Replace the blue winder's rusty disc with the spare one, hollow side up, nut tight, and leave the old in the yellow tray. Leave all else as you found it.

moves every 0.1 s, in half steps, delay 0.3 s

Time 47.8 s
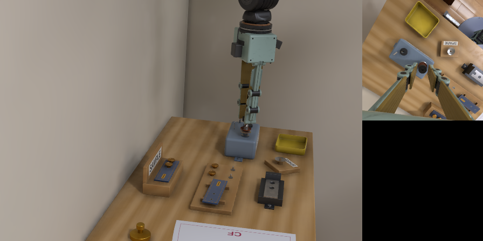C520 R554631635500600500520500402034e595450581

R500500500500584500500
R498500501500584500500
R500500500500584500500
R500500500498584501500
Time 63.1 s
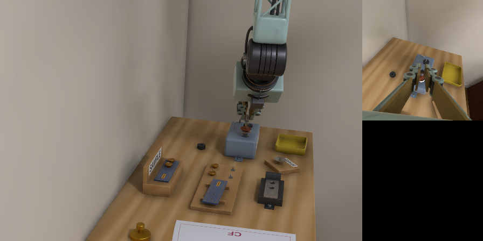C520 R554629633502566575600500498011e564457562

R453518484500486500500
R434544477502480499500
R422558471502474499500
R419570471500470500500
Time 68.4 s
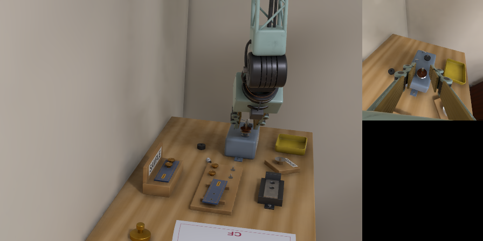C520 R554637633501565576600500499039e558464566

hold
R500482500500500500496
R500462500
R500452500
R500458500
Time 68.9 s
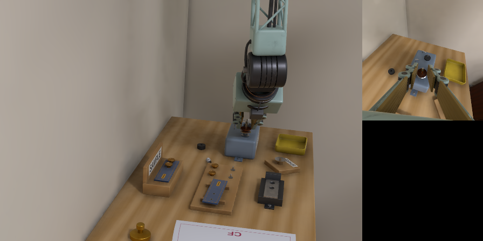C520 R554637633501565576600500499030e558464566

R500474500
hold
hold
hold
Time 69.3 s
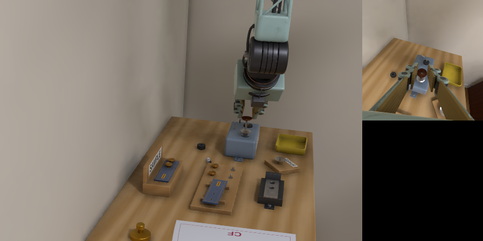C520 R554628633501566575600501499030e565456562

R512492505500504500500
R526486512500508500500
R550496523500512500500
R569514534500516500500
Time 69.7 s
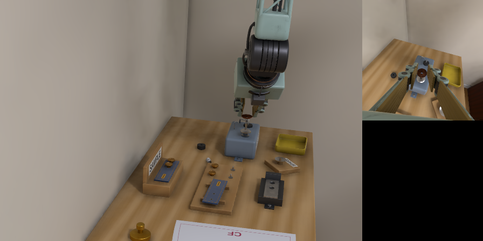C520 R554628633501566576600500498030e566455561

R584532542502520499500
R586542541500520497500
R584550539500522497500
R583558538502522499500
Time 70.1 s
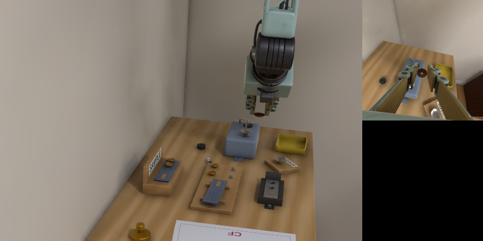C520 R566628638508566575599501489030e570455565

R575560534502522499500
R565560529502520499500
R545552520500516497500
R525540511
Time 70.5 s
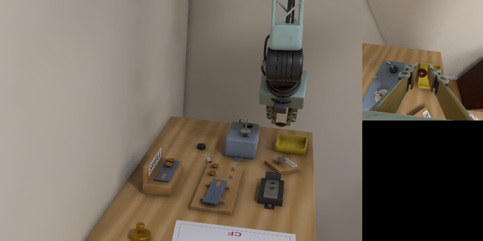C520 R584639647518566573597501475030e570464581

R510520502500504500500
R503508500500502500500
hold
hold
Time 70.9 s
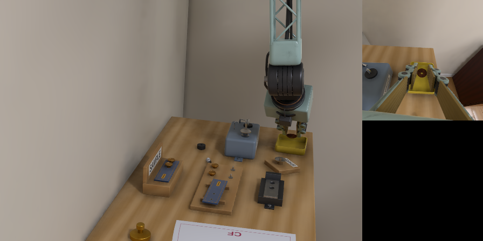C520 R592649650526566571594500466030e567475594

R498518501
R497534500
R498538501
R502526499
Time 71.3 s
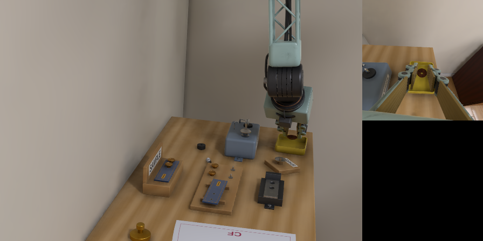C520 R592649650526566571594500465030e566476595

R502512499
R500506500498500501510
R500500500498500501507
R500500500500500500500
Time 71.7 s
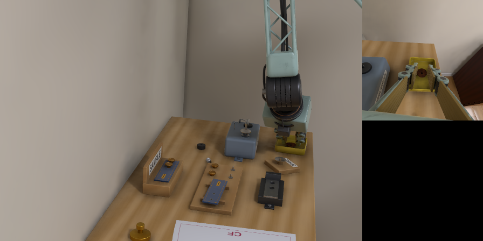C520 R592656650526565571594500465030e562483599

hold
hold
hold
R497482497
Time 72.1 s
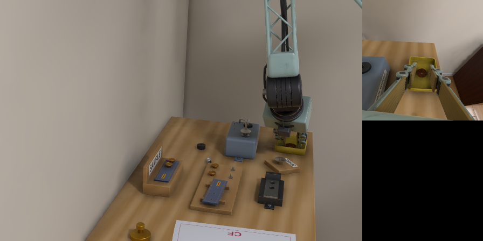C520 R592656650526566571594500466037e562483599

R496464493500500500509
R494454484
R490458475500504500500
R481464451500508500500
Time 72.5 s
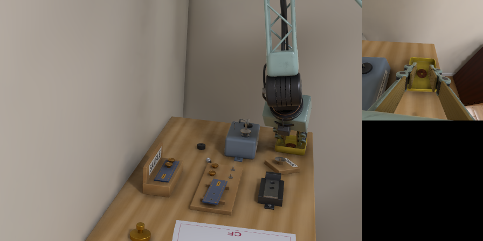C520 R592654650526565571594500466037e562482598

R470468429500510500500
R464476413499512498500
R462482407499514498500
R458492402499514498500
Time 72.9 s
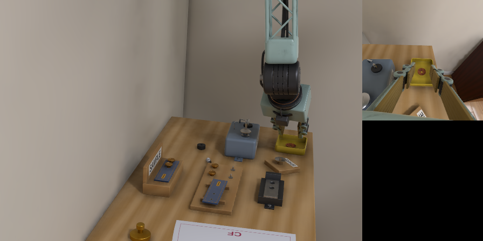C520 R589645642528566570593501463046e563473588

R459498404500514497500
R463506408499514498500
R468514420499512498500
R478520445497510500500
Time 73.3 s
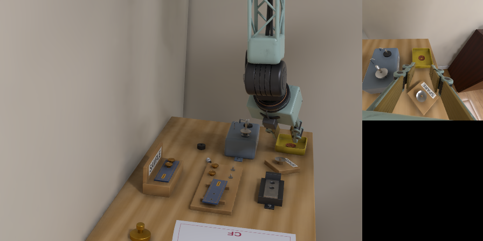C520 R580642623533565568589501455046e553468568

R487522472
R498516491497504500500
hold
hold
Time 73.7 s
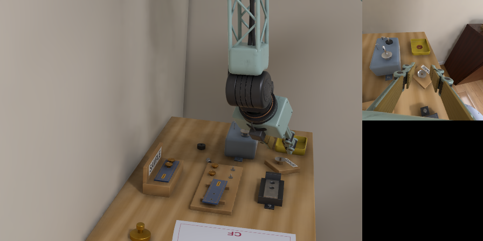C520 R574645608538565566586501449046e542471553

hold
R504512507
R509522514
R510528518
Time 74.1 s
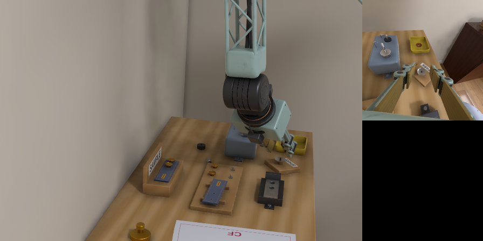C520 R574646608539565565585500448046e541473553

R510524515
R506514511
R503506503
hold
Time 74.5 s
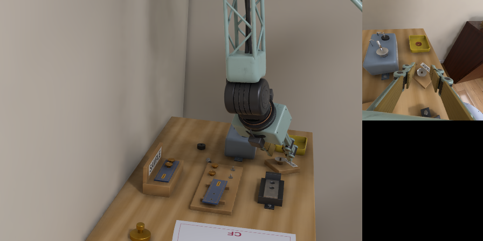C520 R576650610540565564585500448046e539476557

R499500498500500500478
R500500500
hold
hold
